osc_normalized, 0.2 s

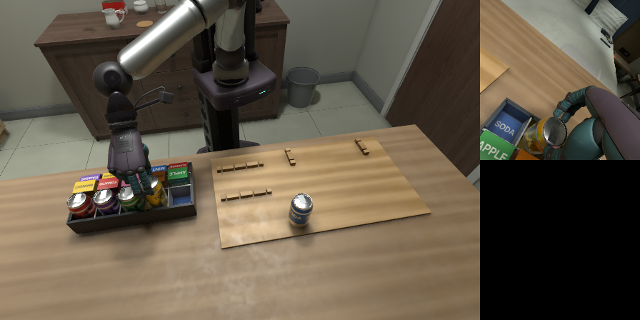R 459 -437 129, 1 2 -100, 94 -33 0, 43, tips 16 16 124, 24 75 126, 6 74 125, -10 43 55, -22 42 50. Base. Camera 905 -419 623, -59 31 -74, 49 87 -3

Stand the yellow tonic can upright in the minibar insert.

[0.002, -0.004, -0.102, 0.000, 0.000, 0.000, 0.41, 0.000, 0.000, 0.000, 0.000, 0.000, 0.000, 0.000, 0.000, 0.000, 0.000, 0.000, 0.000, 0.000, 0.000, 0.000, 0.000, 0.000, 0.000]
